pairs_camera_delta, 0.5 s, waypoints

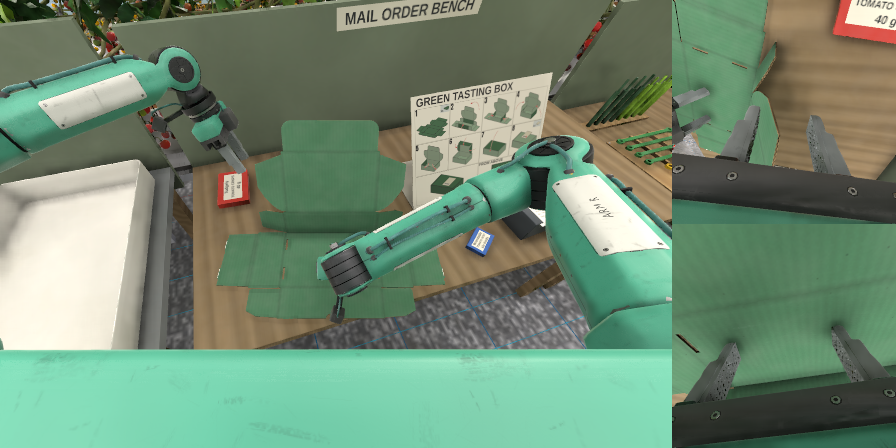R 17 106 676, 0 13 99, -100 1 -1, 90. L -223 -148 638, 33 63 71, -11 -72 69, 46. Base. Head 0 55. Camera 636, 0 -57 -82

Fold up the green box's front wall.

R: position x=+38 y=+33 z=-62 rotation rx=-10.4 ry=+0.1 rz=+0.0 grip=-69 | L: position x=+24 y=+119 z=-18 rotation rx=-2.1 ry=-27.6 rz=-22.7 grip=+24 | base forward=+0 left=+0 turn_left=+0.0
